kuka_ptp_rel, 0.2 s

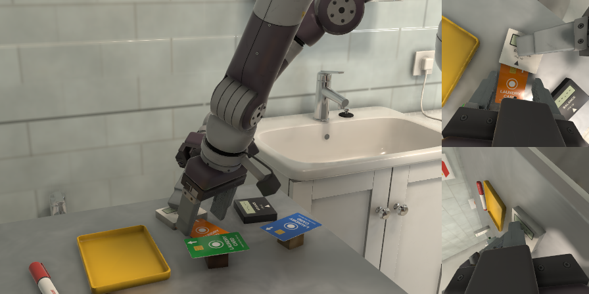R joints -18 84 34 23 92 45 -45, 580 138 908, 21 82 -54, -13 -52 -84, 0. L joints 4 40 69 48 68 12 -100, 527 175 904, 30 -18 -94, -50 -86 0, 66. Torso joints 895. Camera 307 903 1296, 24 -91 -33, -97 -25 1

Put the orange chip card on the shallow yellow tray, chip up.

L: PTP_REL {A1 -0.04, A2 0.58, A3 -1.48, A4 0.77, A5 -0.79, A6 0.06, A7 0.84}
